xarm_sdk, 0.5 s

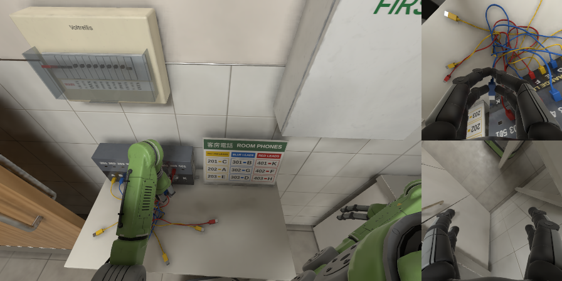R 242 -562 980, 0 0 -100, 77 64 0, 126, tips 18 -74 147, 18 74 147, -18 74 147, -18 -74 147. L 436 141 996, -1 1 -100, 69 72 0, 0, tips 18 2 146, 18 -6 148, -18 -11 146, -18 13 146. Base. Camera 110 -10 1659, 66 -7 -75, -11 -99 0
right.set_servo_cartesian([242.1, -561.5, 980.2, 179.7, 0.0, 129.8])
right.set_gripper_position(850)
right.move_thumb(18.4, -73.8, 146.7)
right.move_index(18.4, 73.7, 146.7)
right.move_middle(-18.4, 73.7, 146.7)
right.move_ring(-18.4, -73.7, 146.7)
left.set_servo_cartesian([435.6, 140.8, 996.0, -180.0, -0.8, 136.0])
left.set_gripper_position(0)
left.move_thumb(17.8, 2.3, 146.3)
left.move_index(18.4, -6.4, 147.8)
left.move_middle(-18.4, -11.1, 145.7)
left.move_ring(-18.4, 13.0, 145.6)
base.move(0.0, 0.0, 0.0)

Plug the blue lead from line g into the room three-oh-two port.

right.set_servo_cartesian([241.9, -561.6, 980.5, 179.8, 0.0, 129.8])
left.set_servo_cartesian([476.6, 244.4, 1006.6, -179.9, -2.3, 165.6])
left.set_gripper_position(1)
left.move_thumb(18.4, -12.7, 136.8)
left.move_index(18.4, 19.1, 131.8)
left.move_middle(-18.4, 11.9, 134.3)
left.move_ring(-18.4, -10.5, 134.7)
base.move(0.0, -0.1, 0.0)
